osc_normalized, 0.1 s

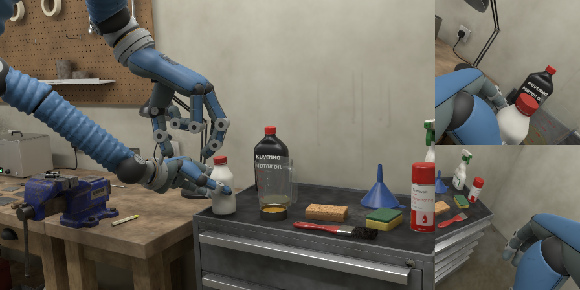R 620 -258 292, 0 1 -100, 34 -94 -1, 69, tips 26 28 197, 42 123 200, 11 123 199, -19 65 106. L 985 -95 89, 58 -67 -47, -76 -65 0, 63, tips 26 -29 198, 36 -117 200, 7 -118 199, -22 -113 194. Camera -217 -908 490, 81 55 -19, 55 -83 -6

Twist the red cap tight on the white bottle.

[0.000, 0.000, 0.000, 0.000, 0.000, 0.000, 0.09, 0.000, 0.000, 0.000, 0.000, 0.000, 0.000, 0.000, 0.000, 0.000, 0.000, 0.000, 0.000, 0.000, 0.000, 0.000, 0.000, 0.000, 0.000, 0.38, 0.000, 0.000, 0.000, 0.000, 0.000, 0.000, 0.000, 0.000, 0.000, 0.000, 0.000, 0.000]
